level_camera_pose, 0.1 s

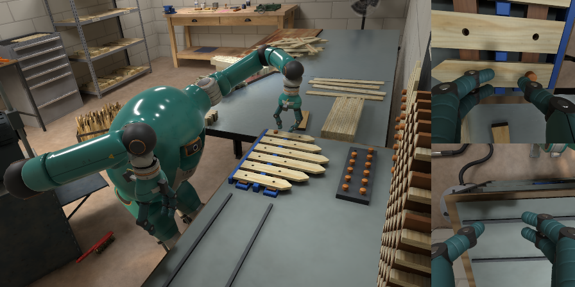R -191 546 580, 0 100 0, 46 0 89, 48, tips 0 -33 145, 12 32 147, -12 32 146. L 236 604 1134, -7 100 4, -88 -8 47, 31, tips 0 28 149, 12 -19 147, -12 -20 146. Base. Camera 691, -5 50 86, 100 9 0
R452637395500600500546500589048t500500500i500500500m500500500 L559651533493600504412492547031t500500500i500500500m500500500 B500500500

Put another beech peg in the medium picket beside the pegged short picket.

Ri500499500 L568650525496600503412496547024t500493497
